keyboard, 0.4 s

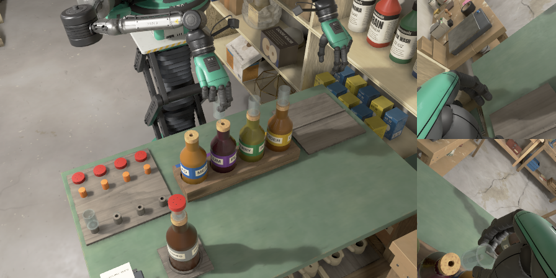R 6 731 857, -1 100 1, 43 1 -90, 27, tips 15 25 124, 24 67 125, 6 66 125, -10 43 56, -22 42 51. L 358 786 1093, -1 100 0, -48 0 88, 53, tips 15 -13 124, 24 -80 126, 7 -81 125, -10 -40 66, -22 -40 59. Base. Camera 1043, -2 71 70, 100 3 0

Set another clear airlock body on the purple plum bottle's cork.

R> d2 f1 w1 x15 L> x1
